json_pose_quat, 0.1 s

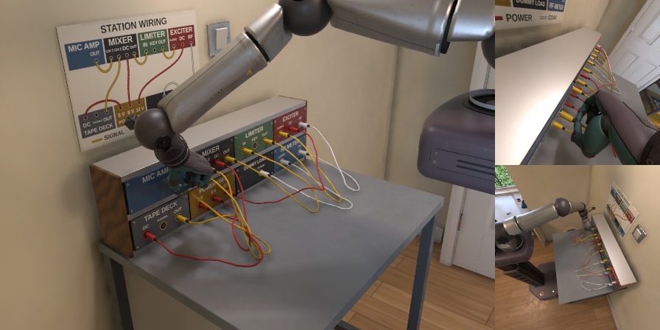R 634 203 127, 24 1 -97, 3 -100 0, 0, tips 17 39 106, 19 52 108, 7 45 63, -10 43 56, -22 41 51. Base. Camera -75 785 594, 61 -68 -41, -76 -65 -3
{"arm": {"position": [0.634, 0.203, 0.127], "rotation": [0.004, -0.992, -0.014, -0.122], "gripper": 0.000, "thumb": [0.017, 0.039, 0.106], "index": [0.019, 0.052, 0.108], "middle": [0.007, 0.045, 0.063], "ring": [-0.010, 0.043, 0.056], "little": [-0.022, 0.041, 0.051]}, "base": [0.000, 0.000, 0.000]}

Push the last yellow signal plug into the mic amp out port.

{"arm": {"position": [0.648, 0.202, 0.130], "rotation": [0.004, -0.992, -0.013, -0.125], "thumb": [0.021, 0.061, 0.090], "index": [0.024, 0.032, 0.092], "ring": [-0.010, 0.043, 0.057], "little": [-0.021, 0.041, 0.052]}}
